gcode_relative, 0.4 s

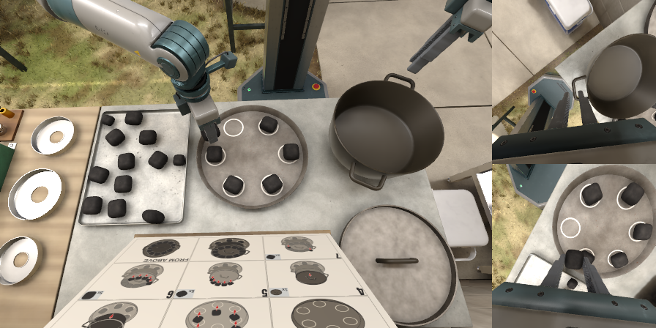R 526 -314 882, 1 -1 -100, 91 41 1, 43. L 407 206 967, 0 -14 -99, 88 -47 7, 22. Camera 824 -205 1426, -34 -2 -94, 2 100 -3

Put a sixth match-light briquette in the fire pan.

T1 G91 G1 X-29.1 Y35.1 Z-38.7 A0.3 B0.0 C2.8 S40.3
T2 G91 G1 X0.0 Y0.7 Z-0.2
